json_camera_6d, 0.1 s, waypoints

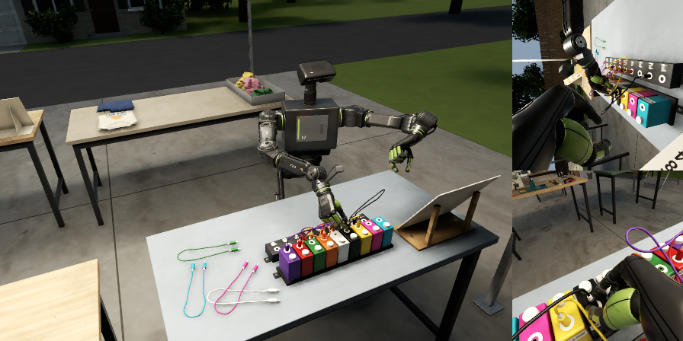R 333 201 1275, 66 74 12, -38 47 -80, 3, tips 15 34 125, 16 60 126, 6 44 74, -10 40 66, -22 40 59. L 559 -5 1318, -3 96 -28, 100 0 -8, 13, tips 15 -27 124, 15 -67 125, 6 -44 74, -10 -40 66, -22 -39 60. Base. Camera 935, -4 -87 -49
{"right": {"position": [0.333, 0.201, 1.275], "rotation": [0.648, -0.482, -0.590, -0.376, 0.471, -0.798], "gripper": 0.003, "thumb": [0.015, 0.034, 0.125], "index": [0.016, 0.060, 0.126], "middle": [0.006, 0.044, 0.074], "ring": [-0.010, 0.040, 0.066], "little": [-0.022, 0.040, 0.059]}, "left": {"position": [0.559, -0.005, 1.318], "rotation": [0.078, 0.281, 0.957, 0.997, 0.005, -0.083], "gripper": 0.013, "thumb": [0.015, -0.027, 0.124], "index": [0.015, -0.067, 0.125], "middle": [0.006, -0.044, 0.074], "ring": [-0.010, -0.040, 0.066], "little": [-0.022, -0.039, 0.060]}, "base": [0.000, 0.000, 0.000]}

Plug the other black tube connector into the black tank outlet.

{"right": {"position": [0.334, 0.210, 1.283], "rotation": [0.648, -0.482, -0.590, -0.376, 0.472, -0.798], "gripper": 0.000, "thumb": [0.017, 0.053, 0.118], "index": [0.019, 0.042, 0.118], "middle": [0.006, 0.044, 0.072], "ring": [-0.010, 0.040, 0.065], "little": [-0.021, 0.040, 0.058]}, "left": {"position": [0.558, -0.006, 1.318], "rotation": [0.079, 0.284, 0.956, 0.996, 0.004, -0.084], "gripper": 0.014, "thumb": [0.015, -0.027, 0.123], "index": [0.015, -0.067, 0.125], "middle": [0.006, -0.044, 0.073], "ring": [-0.010, -0.040, 0.066], "little": [-0.021, -0.039, 0.059]}, "base": [0.000, 0.000, 0.000]}
